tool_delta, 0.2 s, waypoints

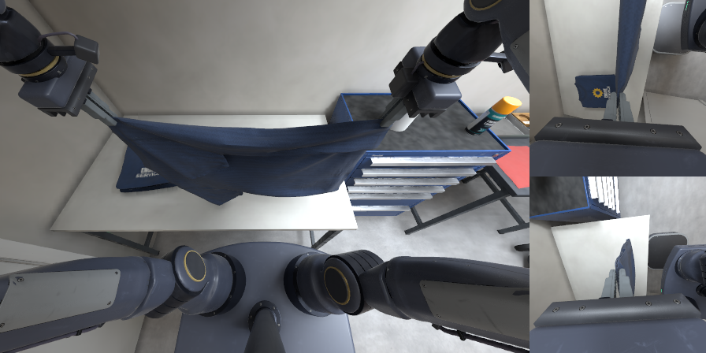R 270 260 319, 0 98 22, 0 22 -98, 5. L -346 260 322, 0 98 22, 0 22 -98, 4. Base. Head 0 57. Camera 1588, 0 84 54, 100 0 0

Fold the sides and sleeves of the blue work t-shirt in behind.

R500505479501500500499 L499506479501500501497 B500500500
